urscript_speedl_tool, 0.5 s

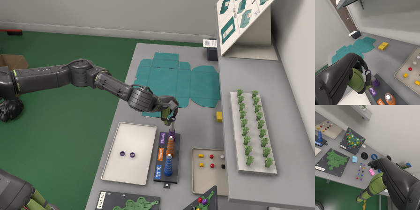R -271 579 280, 0 100 0, 95 0 -30, 96, tips 15 -12 123, 21 106 124, 4 106 125, -13 107 122, -28 104 102. L 68 782 739, 29 96 -4, -45 10 -89, 8, tips 18 -30 107, 18 -62 109, 6 -43 68, -10 -41 61, -21 -40 55. Base. Camera 913, 1 69 72, 100 -1 0

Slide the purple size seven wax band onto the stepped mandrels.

speedl(in_tool([0.001, -0.001, 0.000, 0.00, 0.00, 0.00]), a=5) # right
rq_move(0) # right
set_thumb([0.000, 0.000, 0.000]) # right
set_index([0.000, 0.000, 0.000]) # right
set_middle([0.000, 0.000, 0.000]) # right
set_ring([0.000, 0.000, 0.000]) # right
set_little([0.000, 0.000, 0.000]) # right
speedl(in_tool([-0.002, 0.000, 0.012, 0.03, 0.00, 0.01]), a=5) # left
rq_move(244) # left
set_thumb([0.000, 0.000, 0.000]) # left
set_index([0.000, 0.000, 0.000]) # left
set_middle([0.000, 0.000, 0.000]) # left
set_ring([0.000, 0.000, 0.000]) # left
set_little([0.000, 0.000, 0.000]) # left
set_base([0.000, 0.000, 0.000])
